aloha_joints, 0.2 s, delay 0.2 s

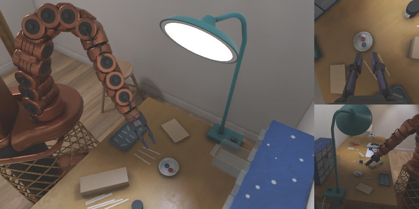R joints 27 7 -17 33 -29 -3 -79, 503 -290 131, 38 -49 -79, -92 -31 -25, 20. Torso joints 539. Camera 462 -867 928, 10 70 -71, 99 -17 -3
[0.469, 0.124, -0.292, 0.583, -0.511, -0.050, -1.386, 0.21, 0.539]

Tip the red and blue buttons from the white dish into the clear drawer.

[0.559, 0.174, -0.382, 0.568, -0.417, -0.086, -1.317, 0.21, 0.539]
